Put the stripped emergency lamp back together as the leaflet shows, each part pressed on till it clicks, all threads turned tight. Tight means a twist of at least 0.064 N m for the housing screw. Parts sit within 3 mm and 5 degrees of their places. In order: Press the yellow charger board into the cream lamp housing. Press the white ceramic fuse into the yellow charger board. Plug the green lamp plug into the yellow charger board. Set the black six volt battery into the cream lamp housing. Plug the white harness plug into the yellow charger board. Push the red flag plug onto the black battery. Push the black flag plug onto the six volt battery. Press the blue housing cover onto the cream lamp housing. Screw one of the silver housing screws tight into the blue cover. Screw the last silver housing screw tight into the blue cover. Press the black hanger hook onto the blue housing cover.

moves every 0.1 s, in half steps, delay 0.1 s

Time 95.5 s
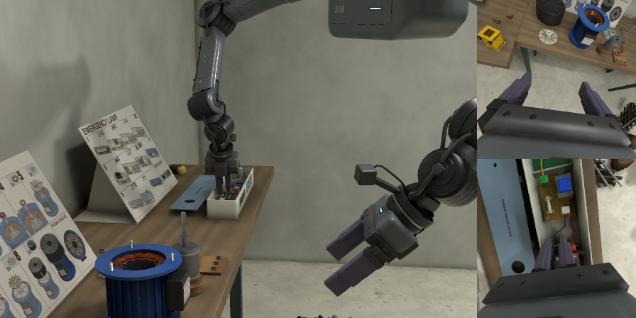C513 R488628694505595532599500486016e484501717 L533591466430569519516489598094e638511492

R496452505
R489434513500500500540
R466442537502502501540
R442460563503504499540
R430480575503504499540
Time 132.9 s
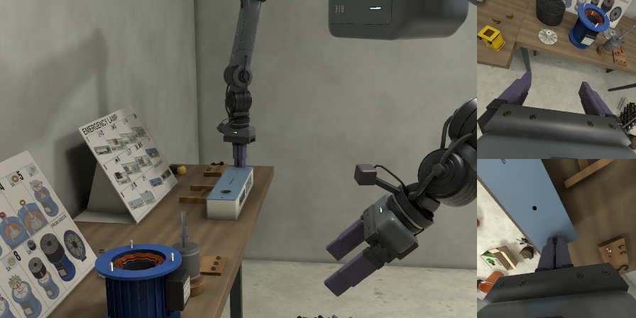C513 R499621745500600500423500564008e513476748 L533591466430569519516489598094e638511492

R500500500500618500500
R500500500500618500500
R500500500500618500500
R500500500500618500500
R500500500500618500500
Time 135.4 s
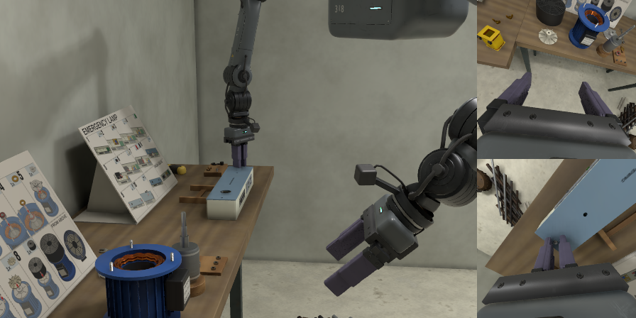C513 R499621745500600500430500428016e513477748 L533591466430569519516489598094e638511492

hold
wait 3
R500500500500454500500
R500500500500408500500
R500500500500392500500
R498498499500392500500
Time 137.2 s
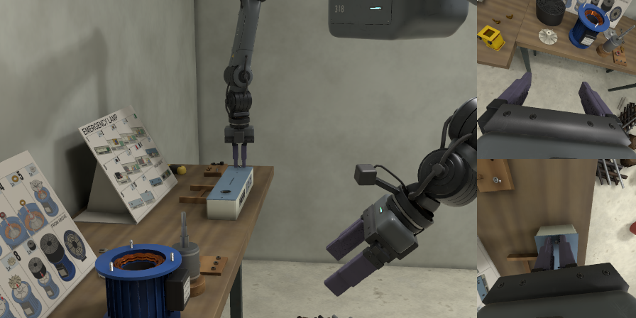C513 R499621745500600500599500517016e512476747 L533591466430569519516489598094e638511492

R500500500500390500500
R500500500500390500500
R500500500500390500500
R500500500500392500500
R500500500500392500500
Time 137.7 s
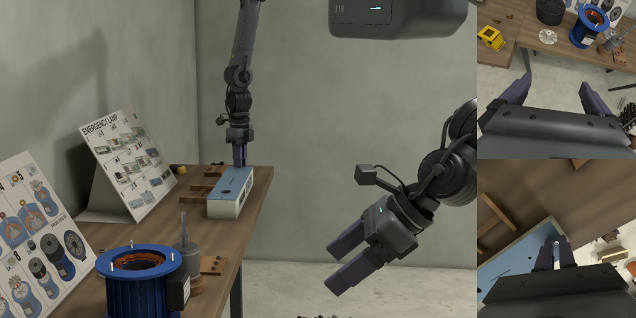C513 R499621745500600500535500594016e512476747 L533591466430569519516489598094e638511492

R500500500501390498500
R500500500501390498500
R498500499500390500500
R500500500500390500500
R502500501500392500500
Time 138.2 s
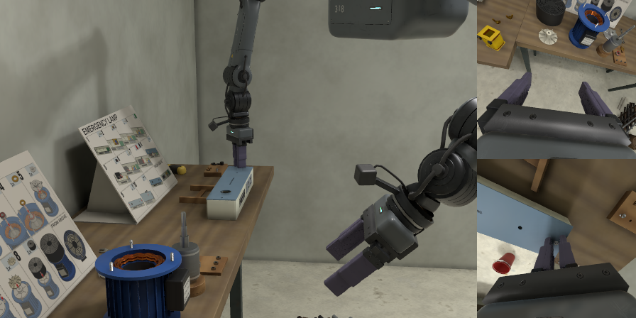C513 R499621745500600500437500578016e512476747 L533591466430569519516489598094e638511492

R500500500500392500500
R498500499500398500485
R500500500500436500500
R502500501500478500500
hold
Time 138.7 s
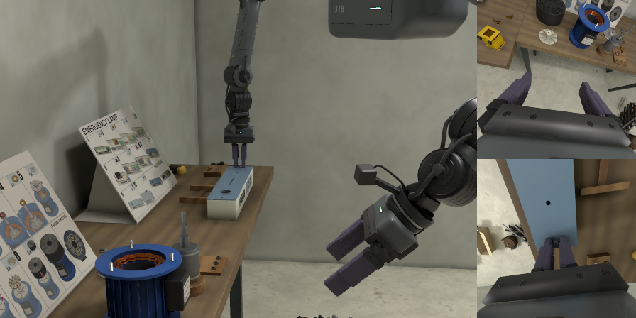C513 R499621745500600501400500509015e512476747 L533591466430569519516489598094e638511492

hold
hold
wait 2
R500500500500550500500
R500500500500600500500
R500500500500616500500
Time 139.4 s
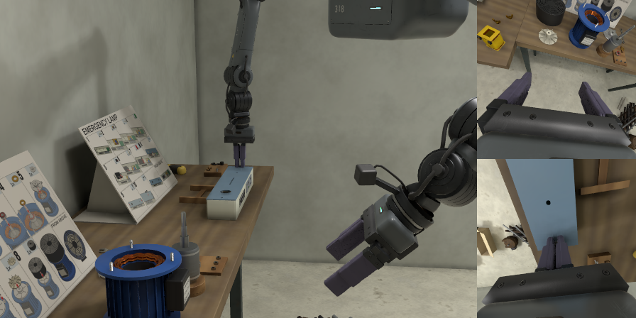C513 R499621745500600501406500535008e512476747 L533591466430569519516489598094e638511492

R500500500500618500500
R500500500500618500500
R500500500499618502500
R500500500499618502500
R500500500500618500500
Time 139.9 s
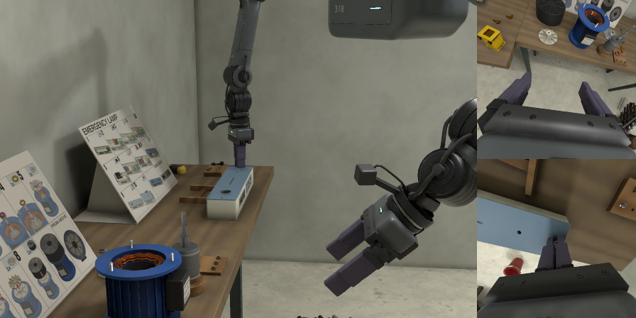C513 R499621745500600500490500599008e512476747 L533591466430569519516489598094e638511492

R500498500500618500500
R500498500500618500500
R500498500500618500500
R498498499500618500500
R498498499500618500500
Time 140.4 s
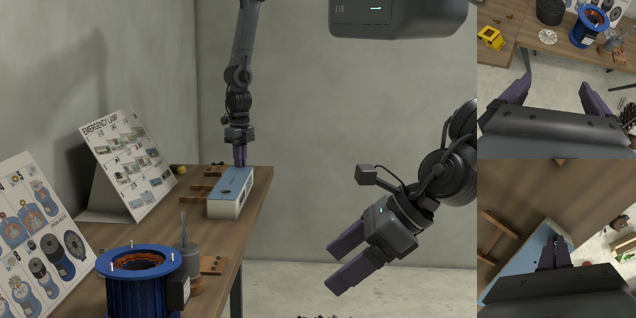C513 R499621745500600500585500553008e512476747 L533591466430569519516489598094e638511492

R498498499499620502500
R500498500499618502500
R500498500500618500500
R500498500500618500500
R500498500500620500500
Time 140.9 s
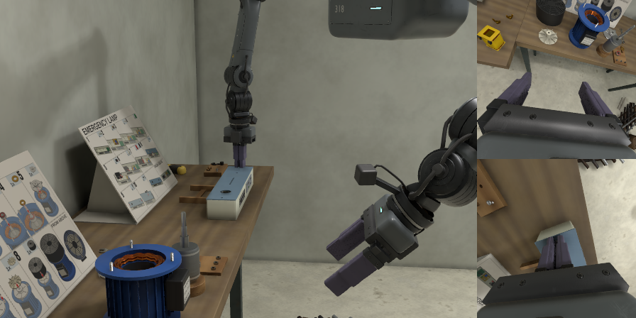C513 R499621745500600500585500447008e512476747 L533591466430569519516489598094e638511492

R500498500500620500500
R499498502500618500500
R499498502500618500500
R499500502500620500500
R500500500499620502500
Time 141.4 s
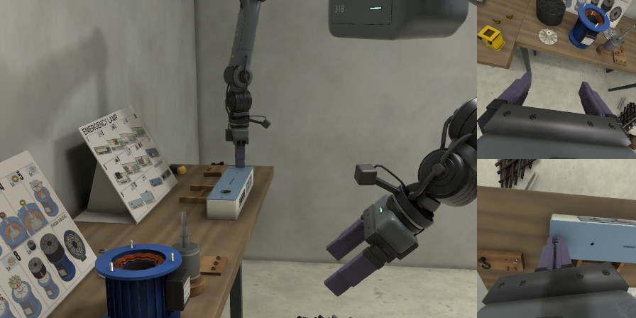C513 R499621745500600500489500401008e512476747 L533591466430569519516490598094e638511492

R500500500499610502500
R500500500500568500500
R500500500500526500500
hold
hold
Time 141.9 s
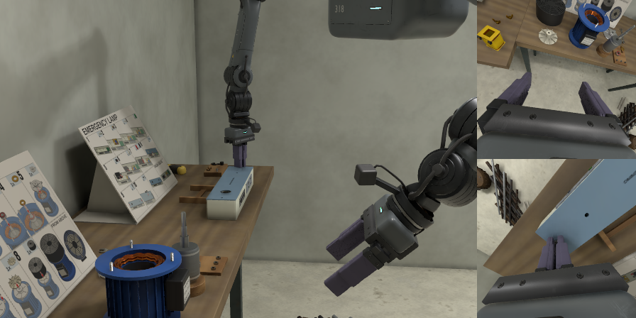C513 R499621746500600500431500428007e512476747 L533591466430569519516489598094e638511492

R500500500500500500511
hold
hold
hold
hold
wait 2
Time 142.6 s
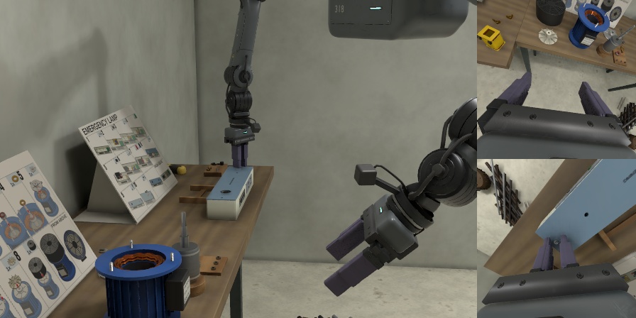C513 R499621746500600500431500428018e512476747 L533591466430569519516489598094e638511492

hold
R500486500
R500474500500496500500
R495470507500484500500
R492470512500466500500
R487476519501446498500
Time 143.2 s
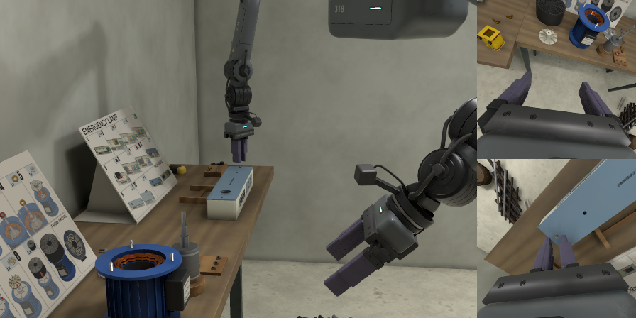C513 R498615747499600500441500419018e512470747 L533591466430569519516489598094e638511492

R483486526501430498500
R481492530500420500500
R481494530500418500500
R481496531500416500500
R481498530500416500500
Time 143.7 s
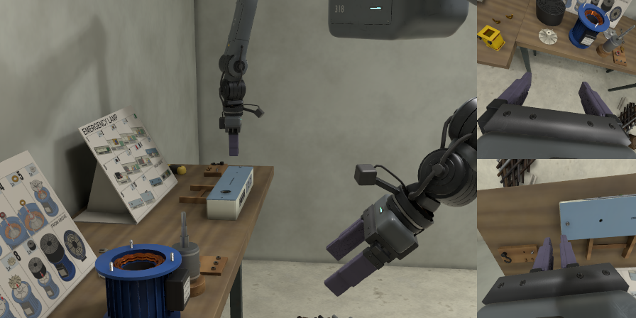C513 R493612754500600500511500401018e512469747 L533591466430569519516489598094e638511492

R481500530500416500500
R481500530501416498500
R481498531501414498500
R479498531500414500500
R483500530500416500500
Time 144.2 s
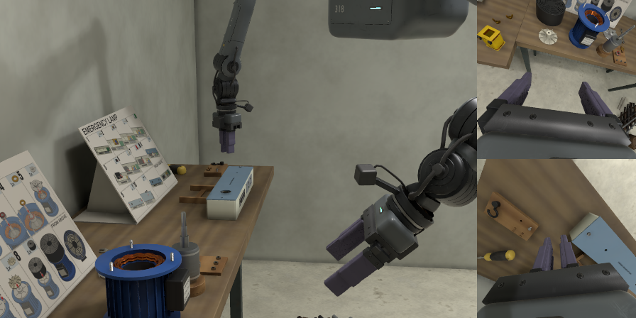C513 R488612763500600500579500439018e511471747 L533591466430569519516489598094e638511492

R482500528500416500500
R481500530500416500500
R481500531500416500500
R481502531500416500500
R481506530500416500500
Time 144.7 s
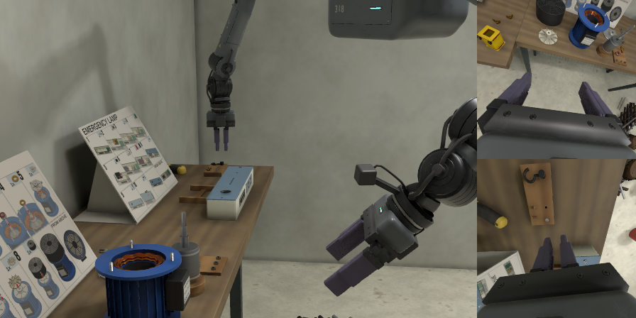C513 R482612771500600500599500514018e511475747 L533591466430569519516489598094e638511492

R484512528500422500500
R483520524500430500500
R488534515500450500500
R493546508502472501500
R499544504502488501500
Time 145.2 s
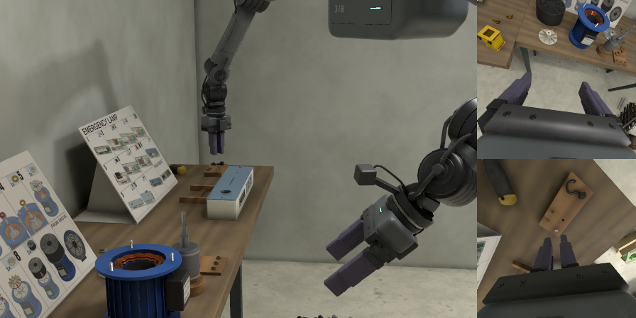C513 R479620776501600500577500563018e512487746 L533591466430569519516489598094e638511492

R499532502
R500516500
R500504500500500500500
R500500500
hold
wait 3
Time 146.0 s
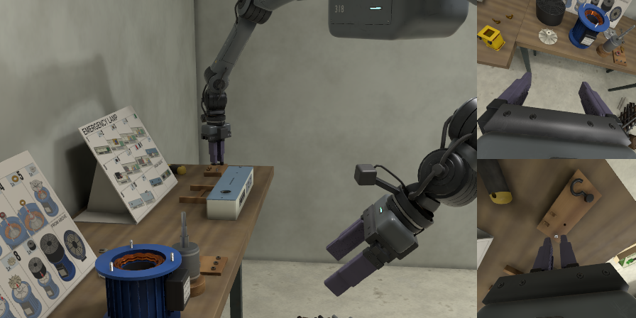C513 R479624776500600500576499565018e513492746 L533591466430569519516489598094e638511492

hold
R499508502
R499516502
R500522500
R500524500
R500522500
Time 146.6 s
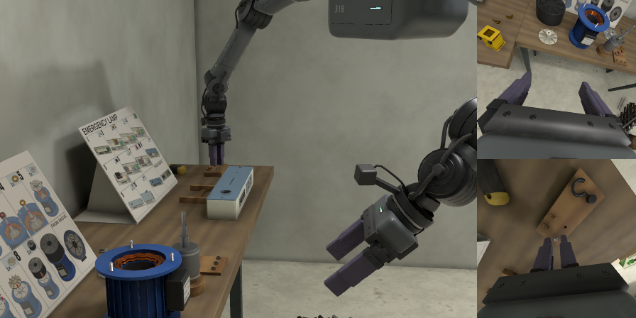C513 R479628777500600500576500565018e513498744 L533591466430569519516489598094e638511492

R500518500
hold
hold
hold
R500500500499500502482
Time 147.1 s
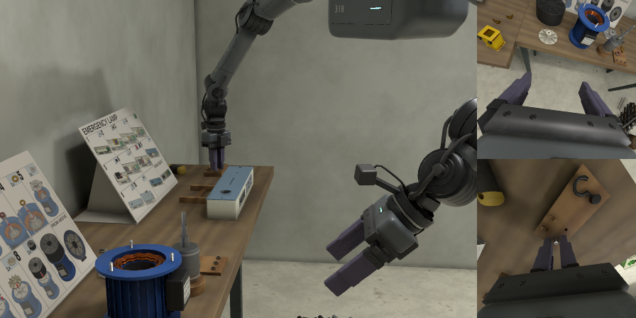C513 R479631777500600500576499565018e514501743 L533591466430569519516489598094e638511492

hold
R500500500500500500500
hold
hold
hold
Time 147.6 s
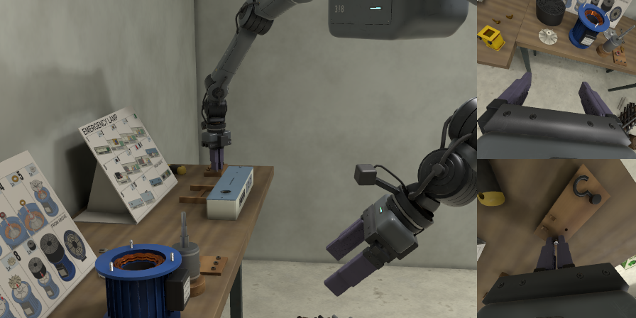C513 R479631777500600500576500565008e514500743 L533591466430569519516489598094e638511492

hold
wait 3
R500488500
R500470500
R499444502
R500422500
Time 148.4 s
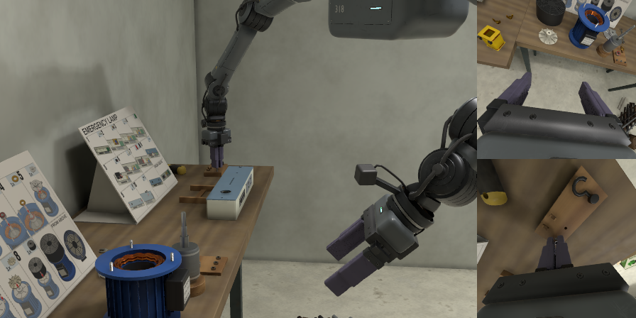C513 R479626777500600500576500565007e513492746 L533591466430569519516489598094e638511492

R499406491500494500500
R500406477501482503500e487384502 Le500500500
R501428448506460506500
R503456418511440512500
R504480396517426512500
